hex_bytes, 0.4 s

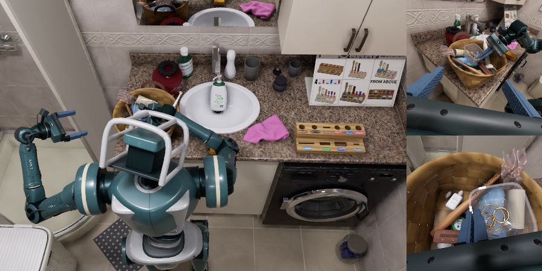R -301 1332 950, -62 70 35, 10 -38 92, 2. L -540 1194 835, 76 38 53, 56 4 -83, 110. Base. Camera 2327, -2 84 54, 100 2 0

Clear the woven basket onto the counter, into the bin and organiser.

A0C99F5AA97972AA58F77800800800800800800000800800800
